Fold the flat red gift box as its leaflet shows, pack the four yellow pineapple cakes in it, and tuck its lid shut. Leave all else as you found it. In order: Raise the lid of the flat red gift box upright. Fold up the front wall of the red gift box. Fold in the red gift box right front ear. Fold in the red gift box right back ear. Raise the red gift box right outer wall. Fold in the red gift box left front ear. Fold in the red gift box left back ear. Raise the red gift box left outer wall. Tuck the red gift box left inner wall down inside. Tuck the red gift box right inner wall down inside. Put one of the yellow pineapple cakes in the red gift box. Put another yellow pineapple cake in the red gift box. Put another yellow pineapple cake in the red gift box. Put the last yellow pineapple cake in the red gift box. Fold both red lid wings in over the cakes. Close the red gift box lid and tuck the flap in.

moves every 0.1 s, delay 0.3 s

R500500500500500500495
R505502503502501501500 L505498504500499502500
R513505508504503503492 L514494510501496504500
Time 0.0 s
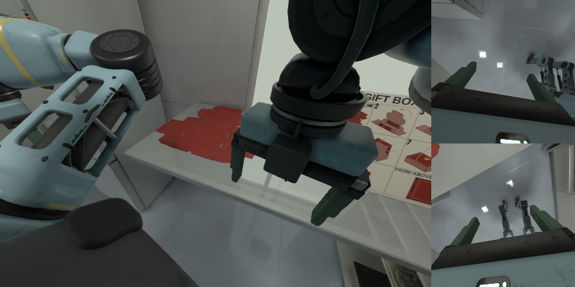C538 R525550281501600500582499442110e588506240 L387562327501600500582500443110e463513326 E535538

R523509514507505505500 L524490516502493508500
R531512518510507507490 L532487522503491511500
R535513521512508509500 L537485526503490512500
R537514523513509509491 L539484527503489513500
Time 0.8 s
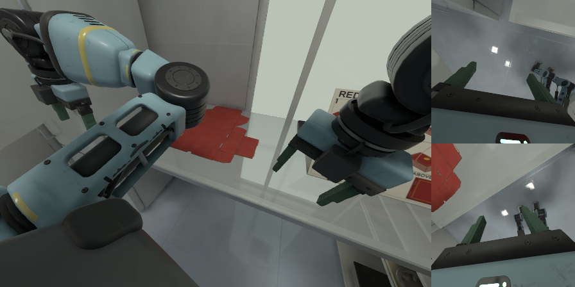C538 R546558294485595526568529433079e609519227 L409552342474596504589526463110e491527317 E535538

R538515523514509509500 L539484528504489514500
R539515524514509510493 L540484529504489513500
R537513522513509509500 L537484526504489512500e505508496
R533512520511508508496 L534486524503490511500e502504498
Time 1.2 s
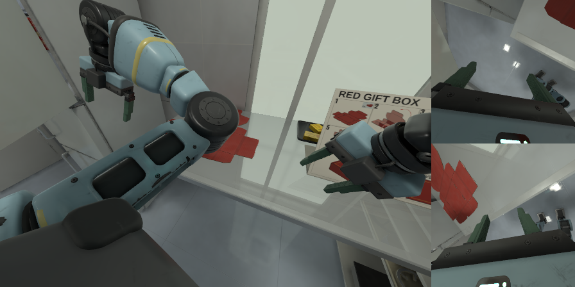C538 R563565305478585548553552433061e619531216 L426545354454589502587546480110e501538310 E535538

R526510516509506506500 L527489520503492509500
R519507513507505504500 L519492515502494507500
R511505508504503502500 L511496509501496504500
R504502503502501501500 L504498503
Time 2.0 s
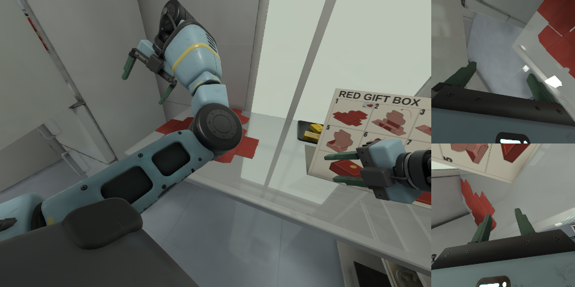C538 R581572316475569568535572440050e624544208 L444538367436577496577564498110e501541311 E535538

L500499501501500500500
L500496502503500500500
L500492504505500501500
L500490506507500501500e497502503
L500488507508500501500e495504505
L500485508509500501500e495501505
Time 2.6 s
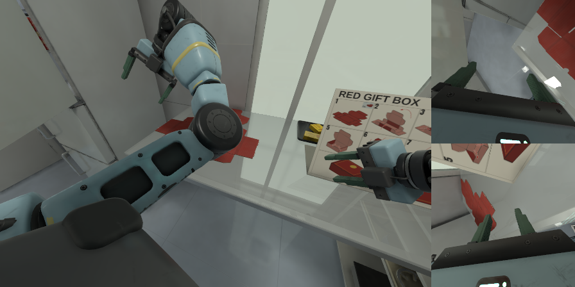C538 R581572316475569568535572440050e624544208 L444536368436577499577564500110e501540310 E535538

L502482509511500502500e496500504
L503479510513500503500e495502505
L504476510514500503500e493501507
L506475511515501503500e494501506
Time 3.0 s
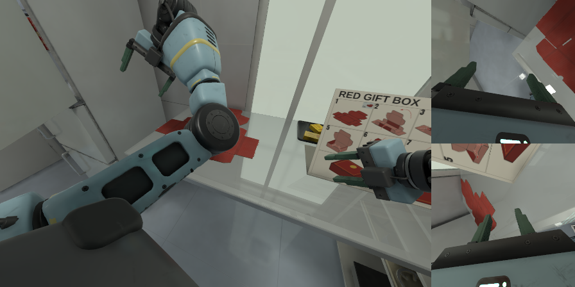C538 R581572315475569568535572440050e624543208 L445530371435575508576564509110e499541312 E535538

L508472511516502503500e493502506
L511471511516502504500e491503508
L514470511516503505500e491505507
L517471512516504506500e491505507
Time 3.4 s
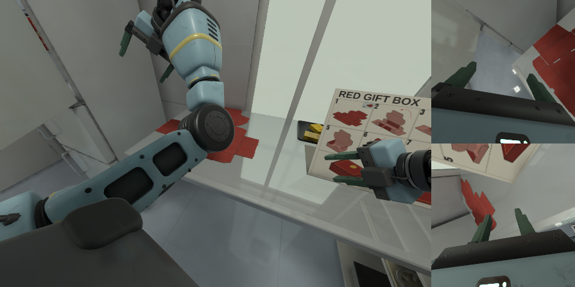C538 R581572316475569568535572440050e624543208 L447519376432569525573564523110e496542315 E535538

L520471511516505506500e491504507
L524473510516506506500e491505507
L528475510515507507500e489506508
L532478510514508507500e489507507
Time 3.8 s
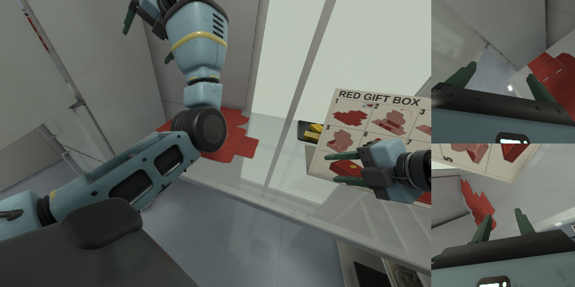C538 R581572316475569568535572440050e624544208 L454506381429555544569563535110e492543318 E535538

L535484510513508508500e490507507
L538489510511509508500e489507507
L539494510509510509500e489507507
L539500510508510508500e488507507
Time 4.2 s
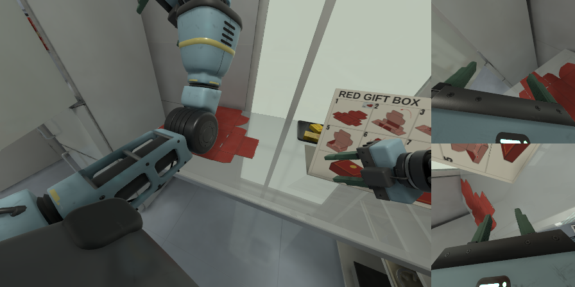C538 R581572316475569568535572440050e624544208 L467496385430536561567561542110e487546322 E535538

L539505510507510506500e485505508
L536509509506511503500e483503509
L533515509503511501500e484502508
L530521509501510501500e482502508
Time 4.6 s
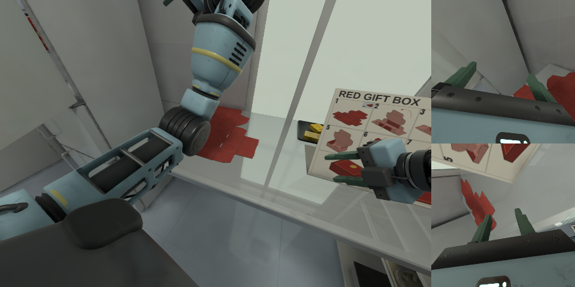C538 R581572316475569568535572440050e624543208 L484494389436518575565564541110e482548325 E535538

L526526508499509501500e482501508
L522531508496508501500e482501507
L518536508495507502500e483501507
L513539508494505503500e482500507
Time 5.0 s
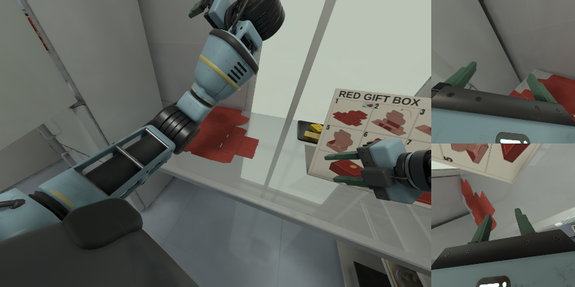C538 R581572316475569568535572440050e624543208 L498502393447512584569564534110e474549328 E535538

L508541508493503502500e483502505
L503541506492502502500e485501505
L500541505492501503500e484502504
L497540504492500503500e486500504
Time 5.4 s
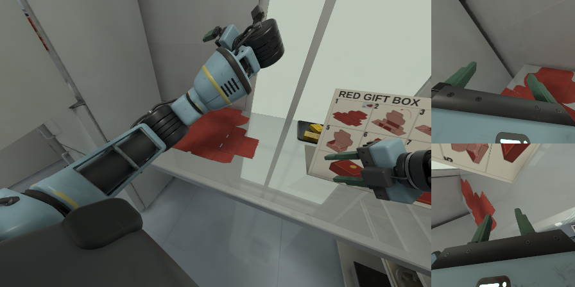C538 R581572315475569568535572440050e624543208 L505518396454517587569569523110e467550331 E535538

L495537503492499502500e488500503
L492533502493498502500e488502502
L491529502494498502500e490501502
L492526501495498501500e492501502
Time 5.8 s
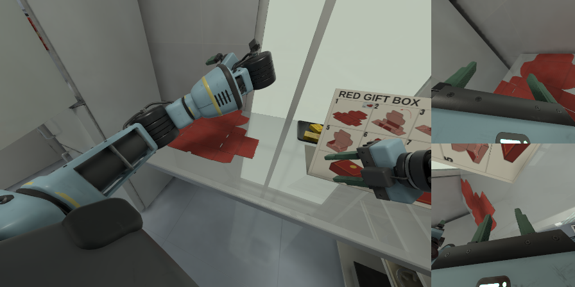C538 R581572316475569568535572440050e624544208 L505536398454525585566574514110e461550333 E535538

L493521500495498501500e493501501
L494516500496499501500e495500501
L495510500498499501500e497499501
L497507500499499500500
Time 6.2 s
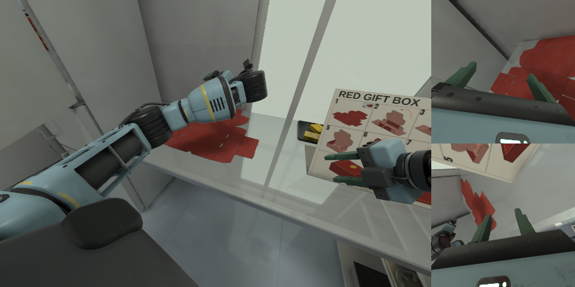C538 R581572315475569568535572440050e624543208 L501548399450531581563577509110e457551333 E535538

hold
hold
hold
R500498500 L500498500
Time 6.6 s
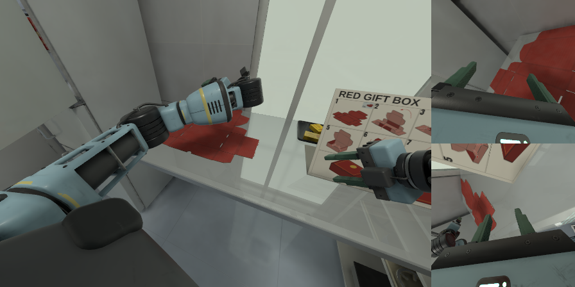C538 R581572316475569568535572440050e624544208 L500552399449533579563578508110e456551333 E535538

R500493500e499500501 L500493500e503501498
R500486500e498499501 L500485499e505500496
R500481500e497494501 L500480499e505494495
R499477500e497489501 L500476500e505489495
R499471500501500499500e496486501 L500471500e506486495
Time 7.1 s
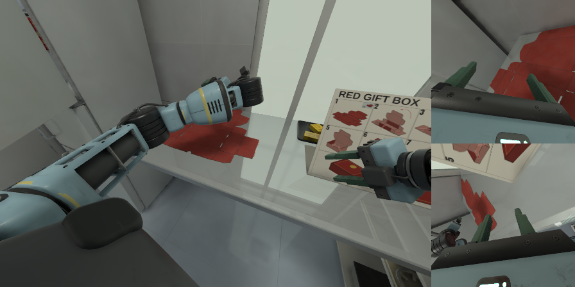C538 R581571316475569568535572440050e624545209 L500552399449533579563577508110e457553333 E535538

R500474500e496486500 L499474500e505485495
R501476500e496483500 L500475500501500500500e504483495
R500480500e496483499 L500479500e503483495
R499479500e496483499 L500480499e503483494
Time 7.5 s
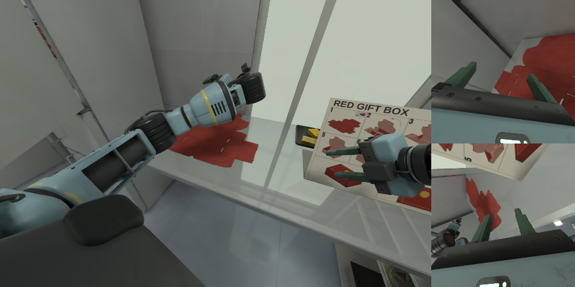C538 R582569318475569568536572441050e624548211 L501549401449533579563577508110e461556333 E535538

R500478500e496481498 L500478499e503481493
R500478500e495480498 L500478500e503480493
R500479500501500500500e495480498 L500478500501500499500e503480492
R500478500e494480497 L500477499e504480491
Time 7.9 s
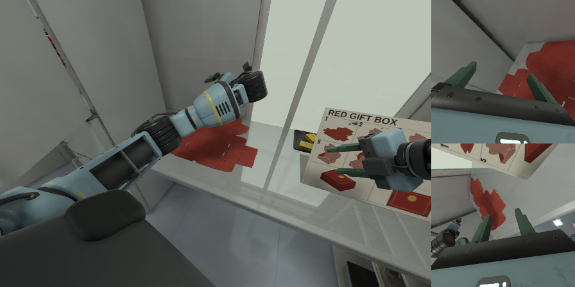C538 R584569321475569568536572441050e624550214 L503549404449533580563577509110e464558334 E535538

R500478499e493479497 L500478499e504479490
R500479499e492479497 L500480500e504478489
R500481500e491480498 L500481500e505478487
R500483500e489481498 L500483501e507479485
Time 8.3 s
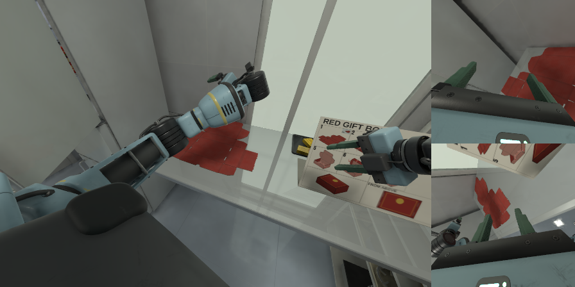C538 R588571326475568569536572441050e625552217 L507550408449533580564577509110e469560334 E535538

R500488500499500500500e488482497 L501489501499500501500e508480483
R500497501e488488497 L501498501e508485483
R501505501498500501500e493499500 L501506501498500501500e506496489
R501506501 L501507501
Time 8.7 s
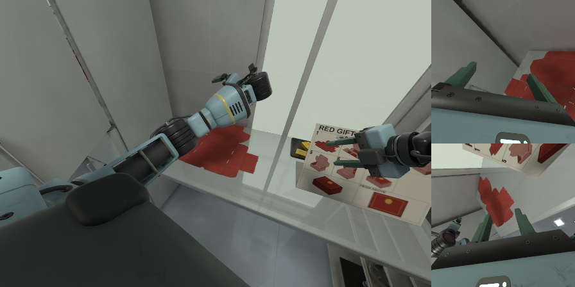C538 R592573333475568569536572441050e625555223 L511553416449533580564577509110e477561335 E535538

hold
hold
hold
hold
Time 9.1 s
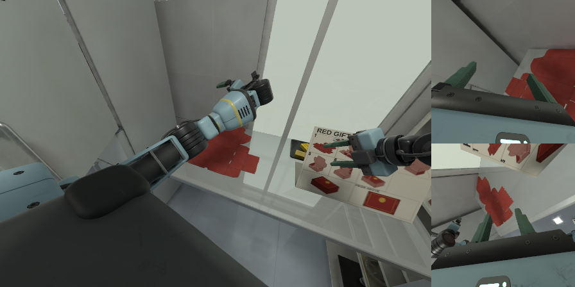C538 R595580336474570567535571439050e625559227 L514560420448534579562578507110e481565335 E535538

B502502501
B506506502
B511512503
R499499502 B516517505
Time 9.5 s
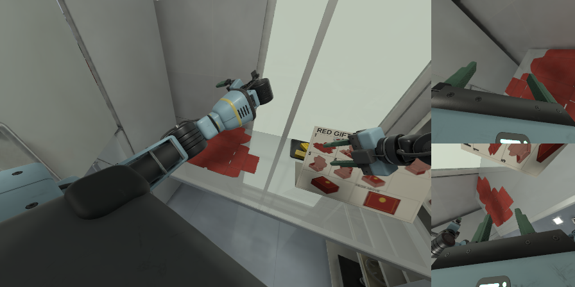C538 R595579336475570567536571440050e625559227 L514559420449534579563578508110e481564336 E535538

B520521507
B523525508
B526528508
B529531509
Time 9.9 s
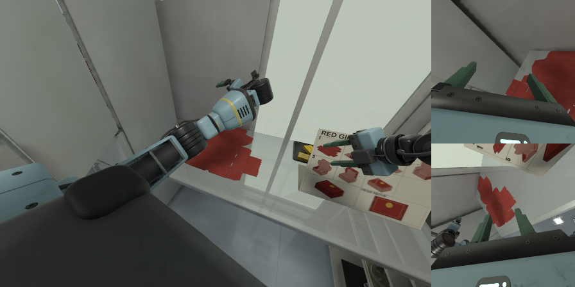C538 R595578336475569567536571440050e625559229 L514558420449534579563578508110e480564338 E535538

B531533510
B533536511
B534537512
B535537512
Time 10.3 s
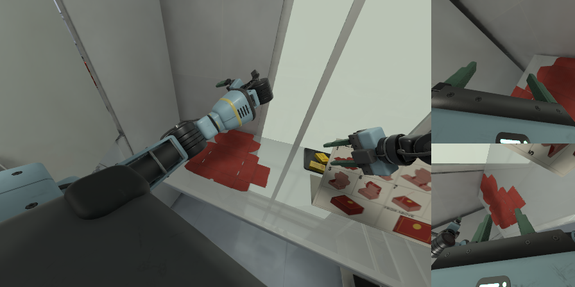C538 R595578336475569567536571440050e625559230 L514558420449534579563578508110e480564338 E535538

B534536511
B533535511
B532534510
B530532510
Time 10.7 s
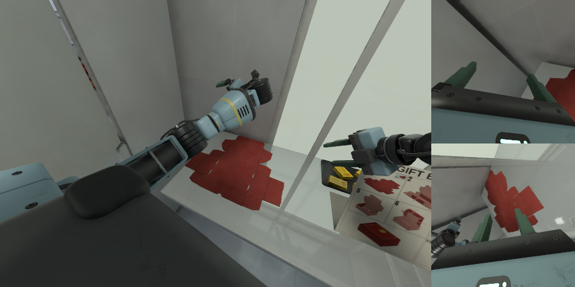C538 R595578336475570567536571440050e625559229 L514559419449534579563578508110e480564338 E535538

B527529509
B523525508
B520521507
B516517505
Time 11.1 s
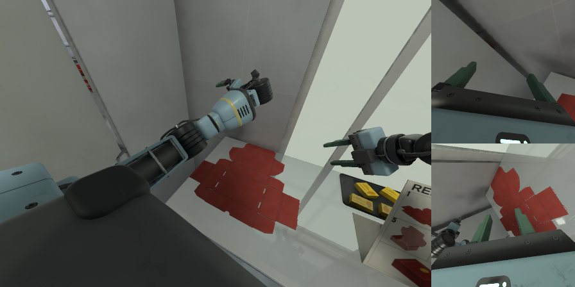C538 R595578336475570567536571440050e625559229 L514559419449534579563578508110e480564337 E535538

B512513504
B507508502
hold
hold
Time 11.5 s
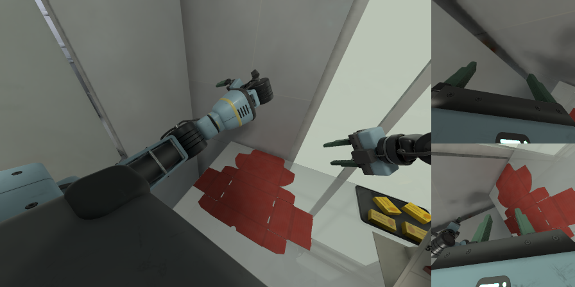C538 R595578336475570567536571440050e625559227 L514559419449534579563578508110e481564336 E535538

hold
hold
hold
E498500
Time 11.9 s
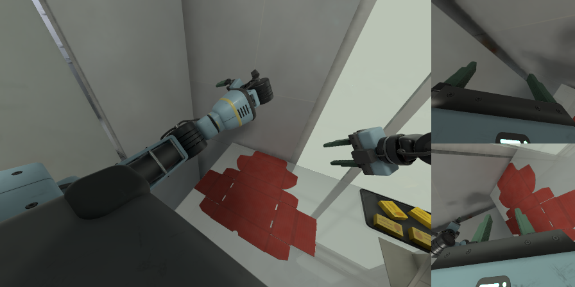C538 R595578336475569567536571440050e625559227 L514558420449534579563578508110e481564336 E535538

E481502
E454506
E430509
E423510
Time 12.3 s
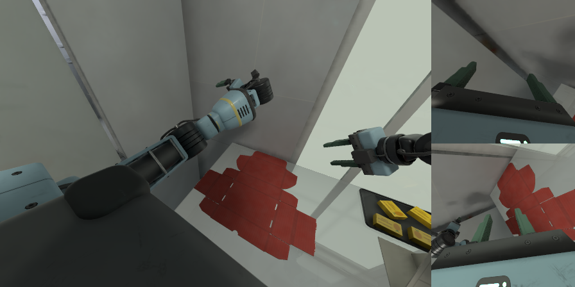C538 R594578337474570567536571440050e626559227 L513558420448534579563578508110e481564335 E534538

E440508
hold
hold
hold
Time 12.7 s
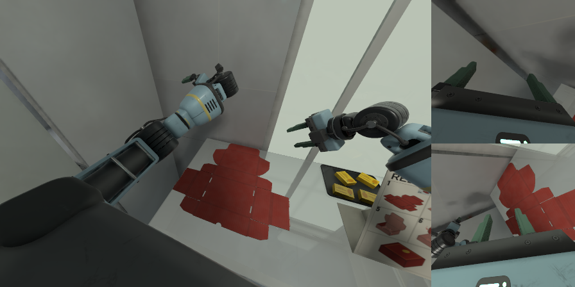C540 R561577358457570558551571452050e621558261 L460558415429534561558578525110e452563326 E519540

hold
hold
hold
hold
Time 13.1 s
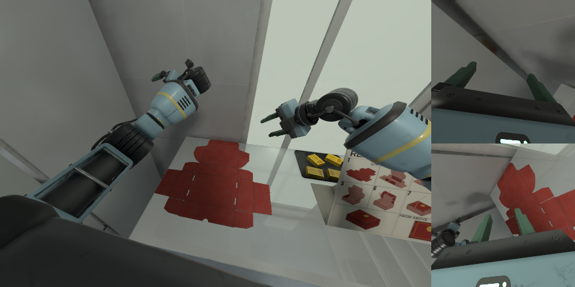C541 R551577362452569554555571456050e618558271 L446557412424534556556578529110e444563321 E514540

hold
R498499500499500501500
R495498499499501504500
R491497498498501506500
R488497498497501508500e499498501
R484494498496501511500e499497502
R482492497494502513500e498499502
R480492496493503515500e497500502
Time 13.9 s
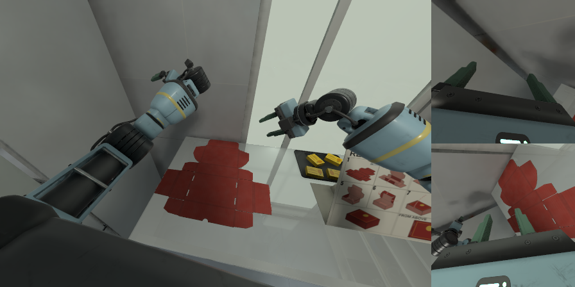C541 R548576362448568553549574454050e617558271 L446557412424534556556578529110e444563321 E514540

R478488496492503518500e497499502
R476487495490503520500e497500503
R475486496488504521500e496500504
R474481497487505523500e496499504
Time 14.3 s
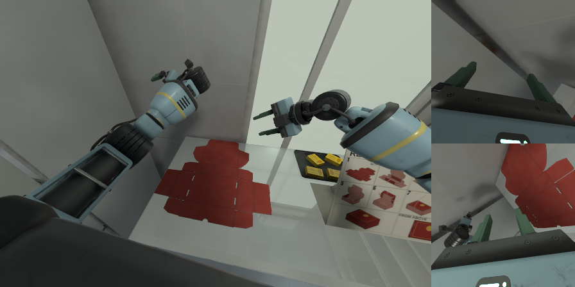C541 R539573361437560549531578445050e616557272 L446557412424534556556578530110e444563321 E514540

R475478497486505525500e496499503
R476478497483505526500e495500503
R478476499481506527500e495500504
R480475501479507528500e495500504
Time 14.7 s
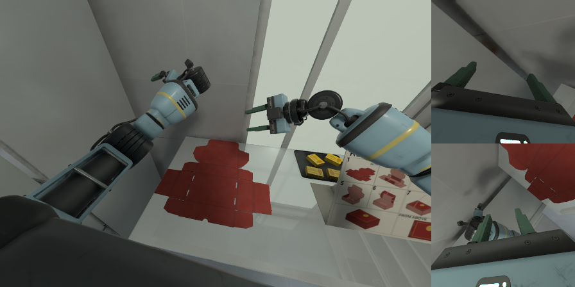C541 R528565359422544544501571430050e615557274 L446557412424534556556578529110e444563321 E514540

R482474504476507530500e494500505
R485472506475507531500e493499505
R489476509473507531500e493501505
R492477512471507531500e493500505
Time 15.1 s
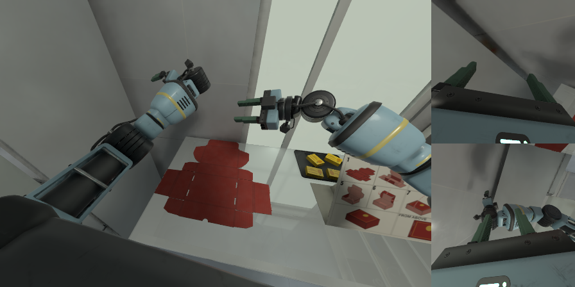C541 R518555359412522542469540414050e612556276 L446558412424534556556578529110e444563321 E514540

R496480516469508531500e493499505
R498484518468508532500e493499505
R501489520467508532500
R504495522465509531500
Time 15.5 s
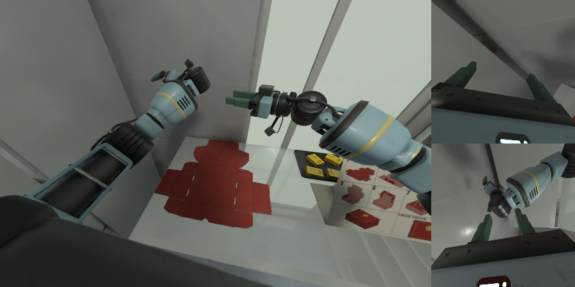C541 R514544363412499548453482414050e609556278 L446557412424534556556578529110e444563321 E514540

R505500523464509531500
R506507523464509531500
R507515522463510530500
R507521520463511529500
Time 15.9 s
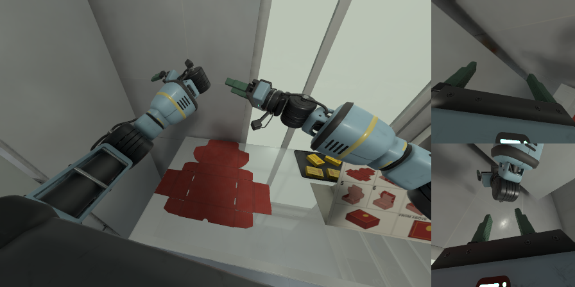C541 R515540373423488563467423445050e606555280 L446557412424534556556578529110e444563321 E514540

R507526517463511528500e492500504
R506533514463511527500e492501504
R504537509463512526500
R503542505462514525500
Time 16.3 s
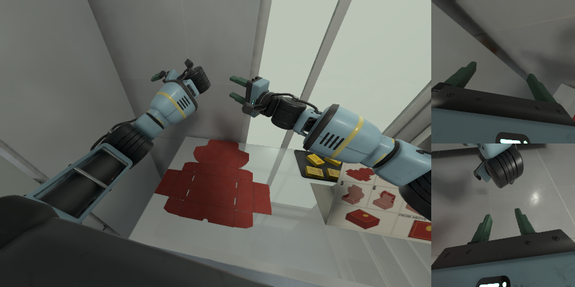C541 R518547382439497579505400499050e602555282 L446557412424534556556578529110e444563321 E514540

R501550501460516523500e489500506
R500562496459519522500e485501507
R500569491459523519500e482507507
R499570484461524515500e480511507
